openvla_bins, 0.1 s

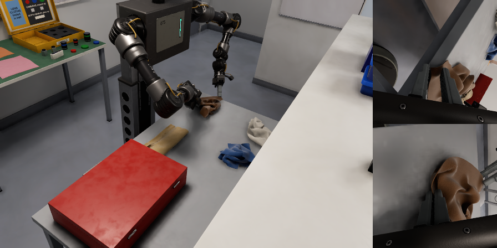R 67 -113 1693, 31 30 90, 47 -87 13, 2. L 210 -179 1813, -3 98 -22, 7 -22 -97, 20. Base. Camera 941, 7 -80 -60

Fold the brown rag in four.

128 128 128 128 128 128 5 128 128 128 128 128 128 32 128 128 128
